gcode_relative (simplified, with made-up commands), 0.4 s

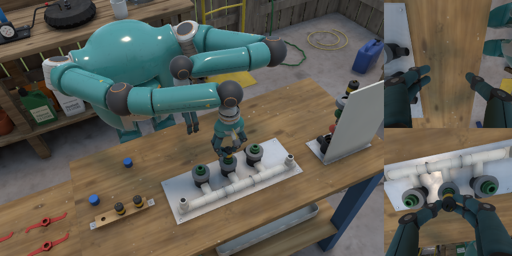R 483 194 974, 0 -1 -100, -12 -99 0, 16, tips 0 -17 144, 12 17 146, -12 16 146. L 307 122 969, -1 -1 -100, -100 3 1, 67, tips 0 43 145, 12 -42 147, -12 -42 147. Base. Camera 1011 -71 1725, -65 19 -73, 37 93 -9

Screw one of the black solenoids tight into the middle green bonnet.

T1 G91 G1 X-0.4 Y-0.3 Z0.6 A0.0 B-0.4 C12.2 S22.6
T1 M100 (thumb) 0.0 -34.0 17.2
T1 M100 (index) 0.0 29.1 12.3
T1 M100 (middle) 0.0 30.1 12.4
T2 G91 G1 X0.0 Y0.0 Z0.0 A0.0 B0.0 C0.0 S67.5
